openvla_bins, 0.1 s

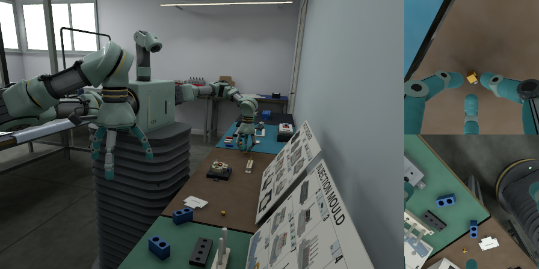R -209 65 655, -3 96 26, -6 -26 96, 142, tips 0 -82 147, 71 41 147, -71 41 147. L 237 79 1443, -4 96 26, 76 20 -62, 25, tips 0 21 146, 18 -10 146, -18 -10 146. Base. Camera 485, 4 -96 -26

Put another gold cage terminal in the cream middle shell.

128 128 128 128 128 128 255 128 128 128 128 128 128 128 128 128 128 131 129 128 129 128 47 128 130 128 130 127 128 126 127 128 128 128 128
